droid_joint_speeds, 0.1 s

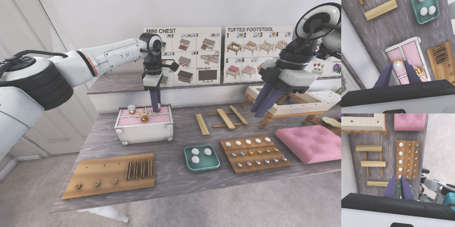R joints 103 56 -83 94 -82 107 -50, 471 -320 213, 1 0 -100, -100 0 -1, 17. L joints 98 7 -92 51 -82 94 -54, 584 66 149, 0 0 -100, -99 13 0, 45. Torso joints 294. Base. Head 0 42. Camera 154 0 489, 74 0 -67, 0 -100 0

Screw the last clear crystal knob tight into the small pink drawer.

[0.00, 0.00, 0.00, 0.00, 0.00, 0.00, 0.00, 0.86, 0.02, 0.00, -0.05, 0.00, 0.04, -0.02, 2.09, 0.65, 0.000, 0.000, 0.000, 0.00, 0.00, 0.00]
